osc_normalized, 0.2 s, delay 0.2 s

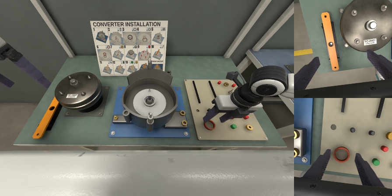R 324 -305 50, 1 0 -100, -1 -100 0, 66. L 397 436 214, 0 0 -100, -1 -100 0, 128. Base. Head 0 57. Camera 137 0 517, 54 0 -84, 0 -100 0

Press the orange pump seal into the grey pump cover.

[0.000, 0.000, 0.000, 0.000, 0.000, 0.000, -0.03, 0.000, 0.000, 0.000, 0.000, 0.000, 0.000, -1.00, 0.016, 0.000, 0.000, 0.000, 0.000]
